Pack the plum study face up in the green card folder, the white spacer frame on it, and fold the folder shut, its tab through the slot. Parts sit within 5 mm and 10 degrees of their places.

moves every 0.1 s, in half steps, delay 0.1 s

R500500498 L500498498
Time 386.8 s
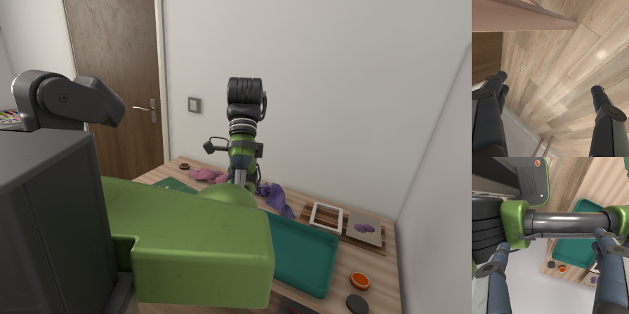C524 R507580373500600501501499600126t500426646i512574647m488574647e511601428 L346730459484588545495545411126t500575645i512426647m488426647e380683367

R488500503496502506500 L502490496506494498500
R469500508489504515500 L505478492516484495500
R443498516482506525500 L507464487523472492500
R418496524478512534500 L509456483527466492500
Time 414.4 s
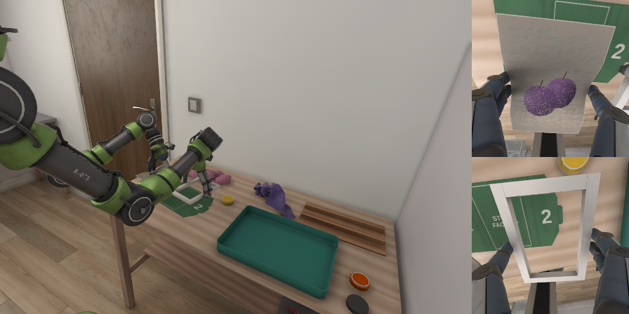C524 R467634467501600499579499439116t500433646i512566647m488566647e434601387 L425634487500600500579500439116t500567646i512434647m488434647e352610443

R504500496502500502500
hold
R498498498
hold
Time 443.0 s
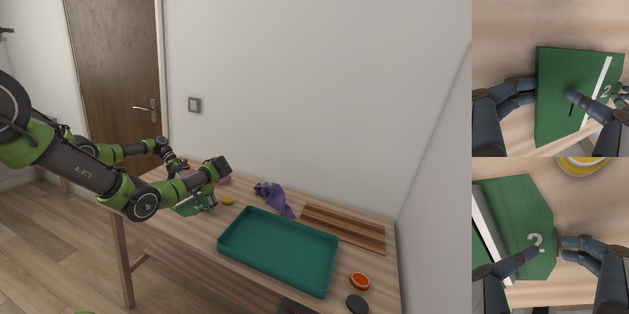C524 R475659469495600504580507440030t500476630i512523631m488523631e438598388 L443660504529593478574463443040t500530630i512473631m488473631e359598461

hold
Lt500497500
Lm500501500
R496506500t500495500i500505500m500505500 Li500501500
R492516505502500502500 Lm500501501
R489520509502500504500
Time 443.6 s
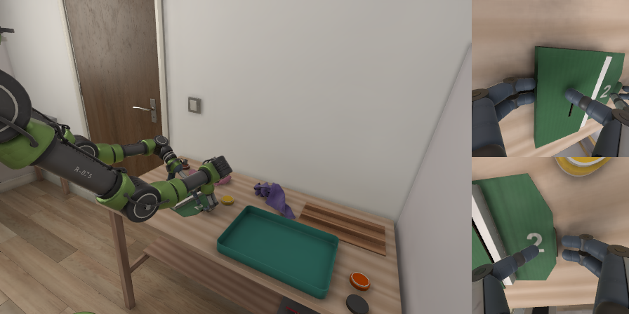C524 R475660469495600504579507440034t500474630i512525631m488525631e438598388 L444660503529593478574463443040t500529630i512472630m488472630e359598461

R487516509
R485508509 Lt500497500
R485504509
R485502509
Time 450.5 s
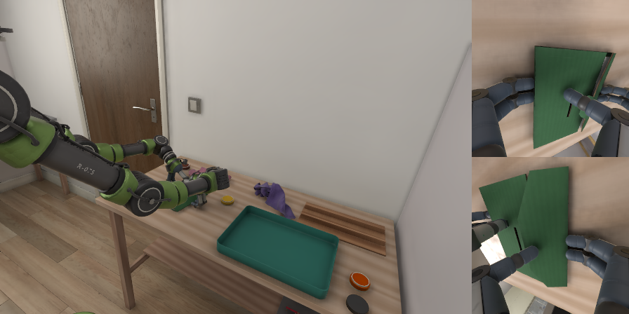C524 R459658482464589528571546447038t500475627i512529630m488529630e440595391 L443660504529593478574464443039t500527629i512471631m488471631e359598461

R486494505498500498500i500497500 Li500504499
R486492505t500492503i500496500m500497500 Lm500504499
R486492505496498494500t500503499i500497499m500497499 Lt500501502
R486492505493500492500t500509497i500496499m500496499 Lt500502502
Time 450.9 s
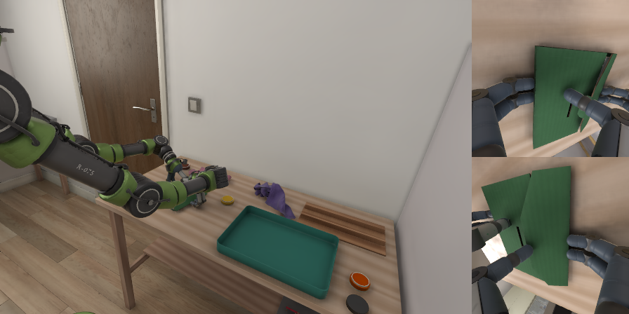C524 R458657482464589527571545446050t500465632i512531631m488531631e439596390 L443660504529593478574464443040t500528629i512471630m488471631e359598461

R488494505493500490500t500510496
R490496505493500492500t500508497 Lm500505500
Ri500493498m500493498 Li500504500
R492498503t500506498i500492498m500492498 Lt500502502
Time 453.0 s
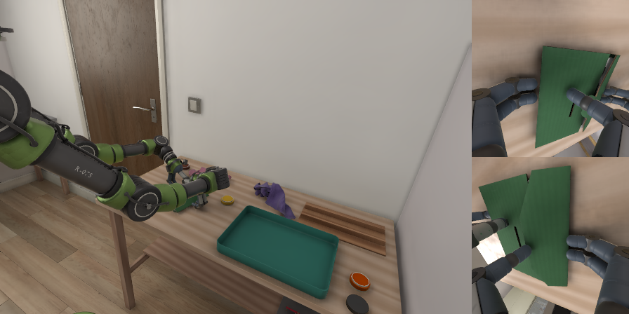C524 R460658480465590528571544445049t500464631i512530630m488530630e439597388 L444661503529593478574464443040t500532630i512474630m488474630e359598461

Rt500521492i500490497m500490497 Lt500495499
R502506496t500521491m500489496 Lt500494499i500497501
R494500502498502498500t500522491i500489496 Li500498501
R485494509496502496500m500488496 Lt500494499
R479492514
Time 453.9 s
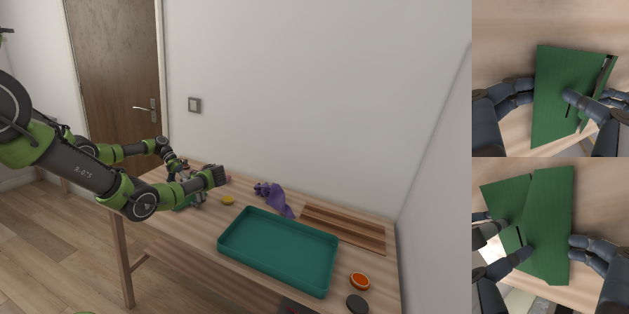C524 R457657482467591526571542443049t500467630i512533631m488533631e437598389 L444660503529593478574464443037t500525628i512471631m488470631e359598461

R485494509496498494500 Lt500502501
R487494509493498492500t500522490m500481493 Lt500503502i500501500m500502501
R487494509493498490500t500523489i500480493 Lt500503502
R487494509493498490500 Lt500504502
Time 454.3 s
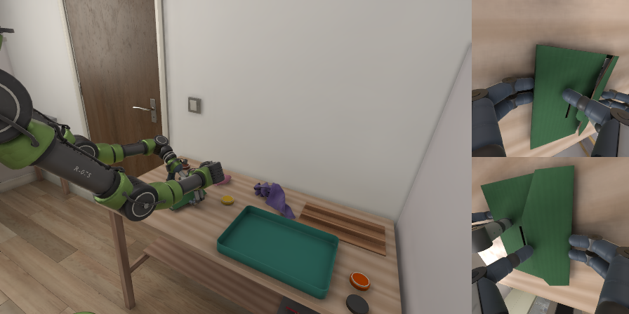C524 R456656483470592524572538442049t500467630i512534631m488533631e436598389 L443660504529593478574464443038t500526628i512471631m488470630e359598461

R487496509495498490500t500524489m500479492 Lt500504502i500502500m500503500
R488498507496498494500
R490498505498498496500t500525488i500479492m500478491 Lt500503502
hold
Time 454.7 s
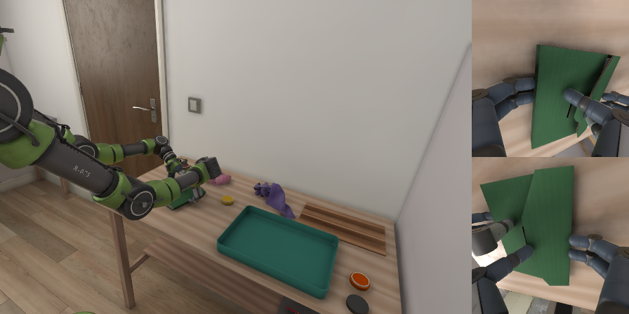C524 R455656484475595520574532441050t500467630i512534631m488533631e434598390 L443660504529593478574464443040t500528629i512472631m488471631e359598461

R494500502t500526487i500478491 Lt500503503m500503501
hold
hold
Lt500503502m500503500
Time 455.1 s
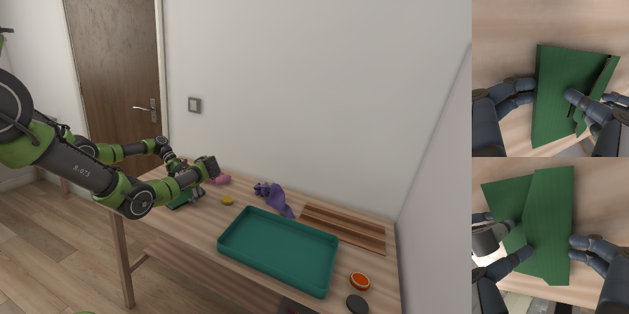C524 R455655484476595519574531440050t500467630i512534631m488533631e434598391 L443660504529593478574464443040t500529629i512472631m488471631e359598461

hold
Lm500504500
R492500503500498498500
R490500505498498496500
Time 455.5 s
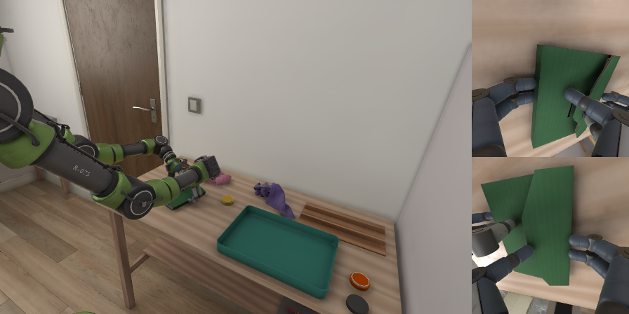C524 R455655484476595519574531440050t500467630i512534631m488533631e434598391 L443660504529593478574464443041t500529630i512472631m488471631e359598461

R488502507493498492500 Li500501499
R488502507493498490500 Lm500504499
R490502507493498490500 Lt500502501
R490502505496498494500
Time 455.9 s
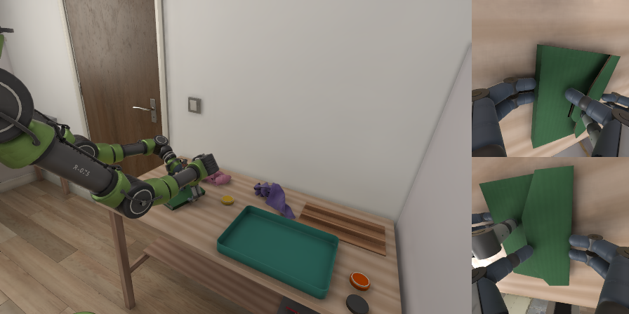C524 R454655485480597516575526439050t500467630i512534631m488533631e432598392 L443660504529593478574464443041t500530630i512472630m488471631e359598461

hold
R494502500498498498500 Lm500504499
R496502500500498500500 Lt500501501
hold
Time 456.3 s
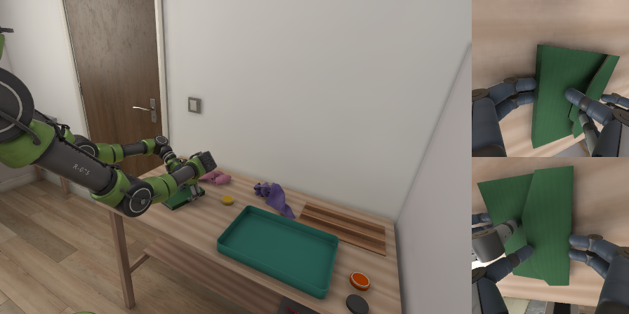C524 R453656485483597514576522439050t500467630i512534631m488533631e432598392 L443660504529593478574464443041t500530630i512473630m488471631e359598461

Lm500505499
hold
Li500500501
R498502498500498500500
R500504498 Lt500500501
R500504498498498498500
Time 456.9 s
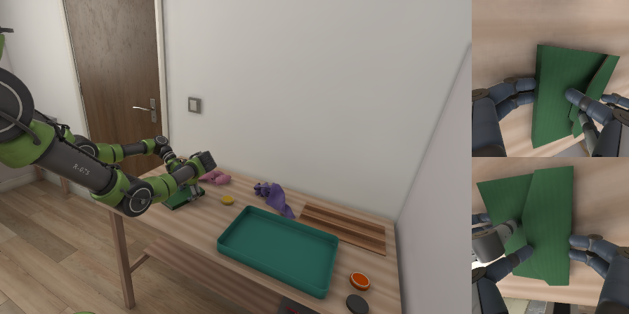C524 R453656485483598514576522439050t500467630i512534631m488533631e432598392 L443660504529593478574464443041t500530630i512472631m488471631e359598461

R498504498498498496500
R498504498496498494500
R496504500496498494500
R496504500494498494500
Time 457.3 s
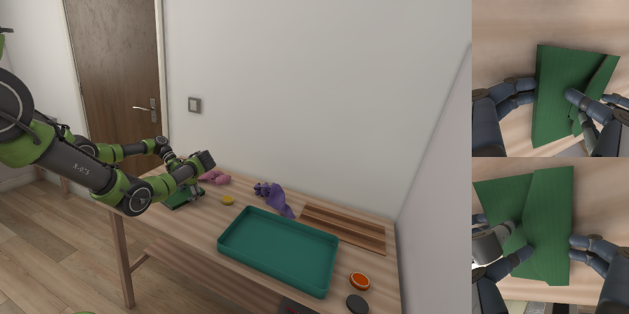C524 R454656485485598512576519438050t500467630i512534631m488533631e432598393 L443660504529593478574464443041t500530630i512472631m488471631e359598461

R496504500496498494500t500525488m500477490 Lm500506499
Lt500499501i500500499
hold
hold
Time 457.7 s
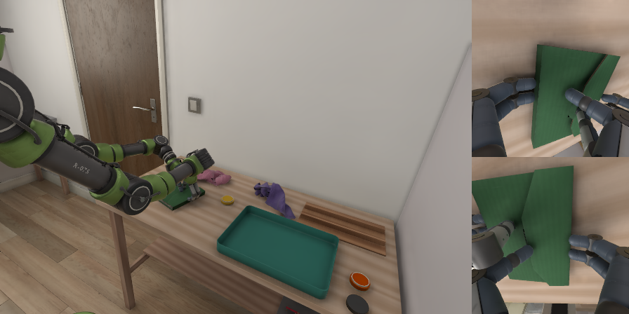C524 R454656485488599509577515438050t500467630i512534631m488533631e431597394 L443660504529593478574464443041t500530630i512472630m488471631e359598461

R496502500496498496500
R494504500494498494500
R494504502491498491500
R492504503491498489500 Lm500507498
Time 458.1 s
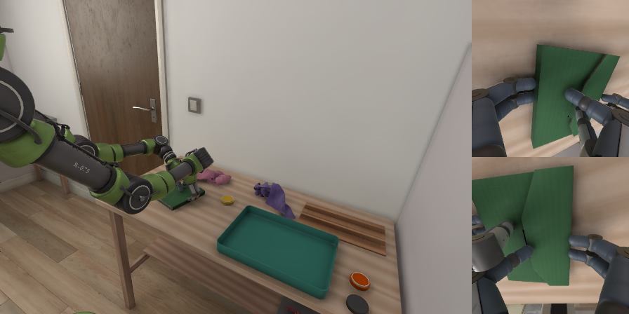C524 R454657485491599506577511437050t500467630i512534631m488533631e431597395 L443660504529593478574464443041t500530630i512472630m488471631e359598461

R492506503491498489500
R494506502491498489500 Lt500499501
R494506500491498491500
R496506500491498493500
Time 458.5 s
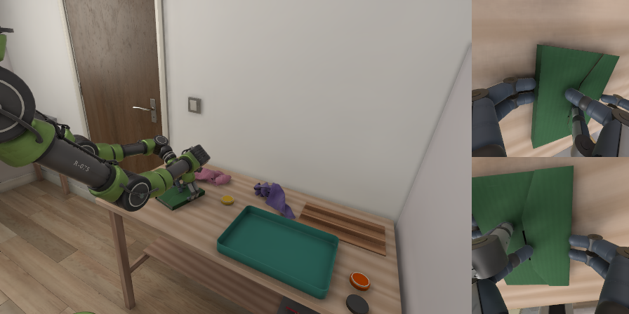C524 R453657485498600501578503437050t500467630i512534631m488534631e429596396 L443660504529593478574464443041t500529630i512472630m488471631e359598461

hold
R498506498496498496500
R498506498t500523490i500477489
Lm500508498
Rt500522491m500477489 Lt500498501
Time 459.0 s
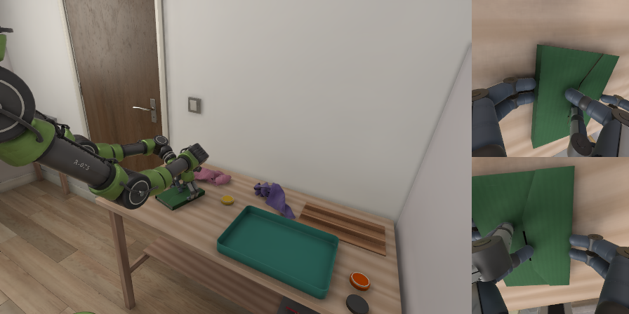C524 R453657485499600500578501437050t500468630i512534632m488534632e429595397 L443660504529593478574463443040t500529630i512472630m488471631e359598461

hold
Rt500512497i500488496m500488496
R498504498t500501500i500500501m500500501 Lt500498500m500508497
R498502498t500498501i500502502m500502502
R498498498t500497503i500503504m500503504
R498494498t500495506i500504506m500504506
R500486498t500491512i500508512m500508512 Lm500509497
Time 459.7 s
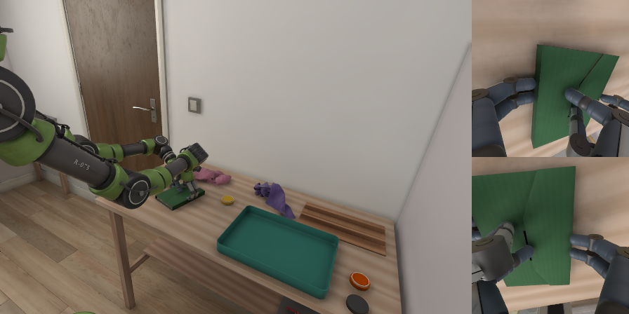C524 R453657486500600499578500437052t500467630i512536633m488536633e429595397 L443660504529593478574463443041t500530630i512472630m488471631e359598461

R502478496t500485513i500511512m500511511 L500504494
R502472496t500470512i500520508m500520508 L498498496
R502466494t500459505i500519503m500519503 L496486496
R502458494t500456499i500520501m500520501 L496470496i500500501
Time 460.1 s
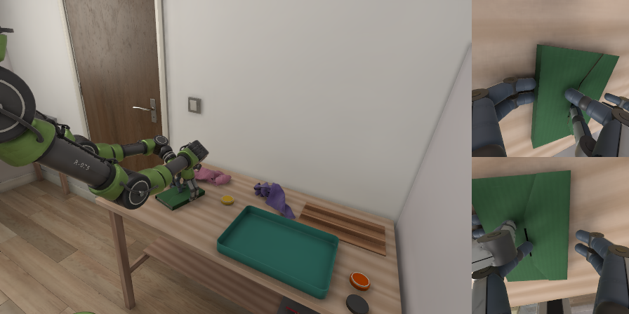C524 R454654485500600499578499437070t500462644i512550646m488549646e429596397 L443660504529593478574464443040t500529630i512472630m488471631e359598461

R509452489t500479497m500514500 L492454503m500503499
R513452485t500495499i500512499m500512499 L490444505t500501500m500495502
R515460485t500503501i500506500 L488446505m500493503
R515470485i500504500 L488454507m500494502
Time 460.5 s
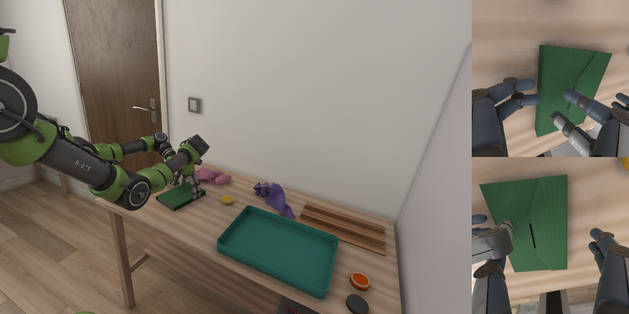C524 R454647484500600499578499438126t500422644i512570647m488571647e429596396 L442655504529593478574464443035t500528630i512472631m488478629e358600460

R513478487m500501500 L490468507
hold
Lm500499500
hold
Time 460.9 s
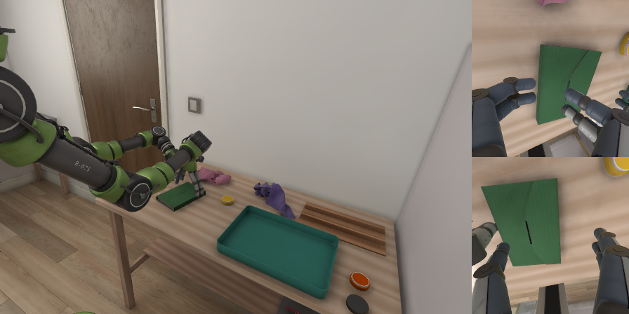C524 R457643482500600499578499438126t500425645i512574647m488574646e430596396 L441649505529593478574464443039t500529630i512472631m488473631e357600460

hold
hold
hold
L502498496
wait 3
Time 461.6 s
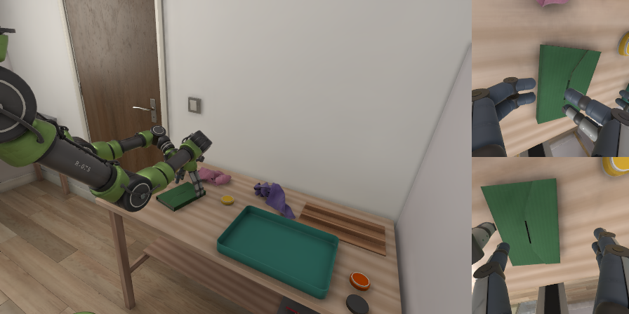C524 R457643482500600498578499438126t500425645i512574647m488574646e430596395 L441649505529593478574464443039t500529630i512472631m488472631e357600460

hold
R511488489504500504500 L490482505502500504500t500508505i500492505m500492505
R522478478509500507500 L481468513504500506500t500516515i500484516m500484516
R534470469511500511500 L475454520507502508500t500523515i500477515m500476515
R538466467511500513500 L472450522509502509500t500523510i500476509m500476510
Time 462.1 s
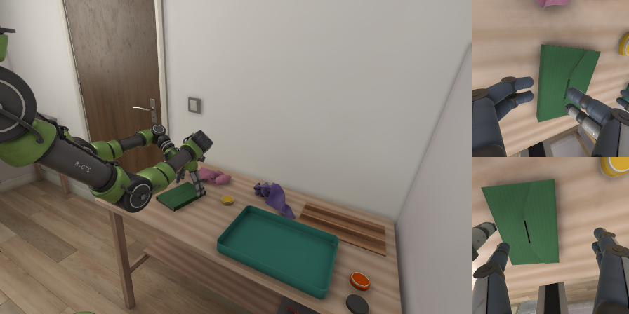C524 R459641481498600501578502438126t500425645i512574647m488574646e432597393 L439646507527594479575466443062t500539639i512460641m488461641e356600461

R539466465511500513500 L472448522509502509500t500527503i500474502m500474502
R540466467511500513500 L472450524509502511500t500521501i500481501m500481501
R540466467511500513500 L472450522509502511500i500487500m500487500
R538466467511500513500 L472452522507502512500t500509500i500492500m500492500
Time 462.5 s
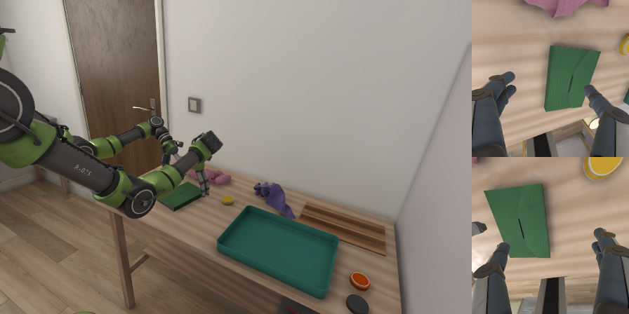C524 R465636476491599507578512438126t500425645i512574647m488574646e436598390 L435638510522596483576473440120t500569646i512432647m488432647e357599462

R532472472511500511500 L475458518507502510500
R524478478509500509500 L481468515
R515486487 L486478507
hold
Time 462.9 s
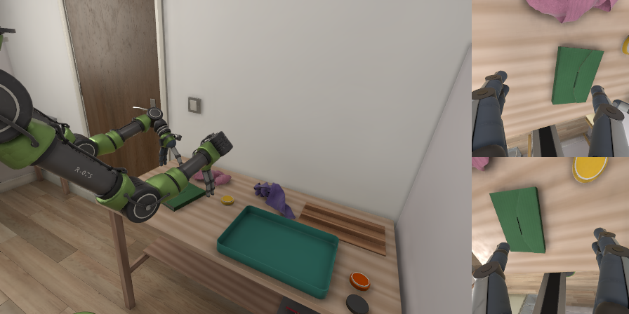C524 R469632472485598512577519439126t500425645i512574647m488574646e438598388 L432633513517598486576478439126t500576646i512426647m488426647e357598464

R502496496
hold
hold
L500498498
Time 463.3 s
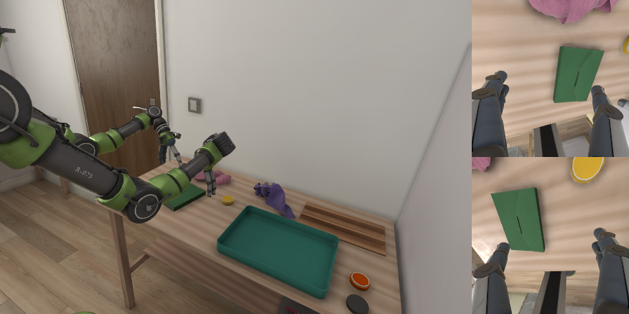C524 R470631471484598513577521439126t500425645i512574647m488574646e439598387 L431631514517598487576479439126t500576646i512426647m488426647e357597464

hold
hold
hold
hold
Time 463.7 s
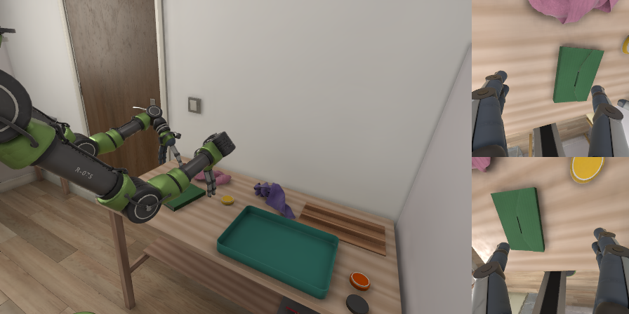C524 R470631471484598513577521439126t500425645i512574647m488574646e439598387 L431631514517598487576479439126t500576646i512426647m488426647e357597464

hold
hold
hold
hold
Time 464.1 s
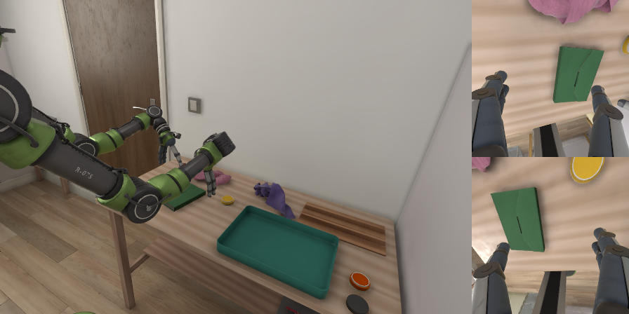C524 R470631471484598513577521439126t500425645i512574647m488574646e439598387 L431631514517598487576479439126t500576646i512426647m488426647e357597464

done
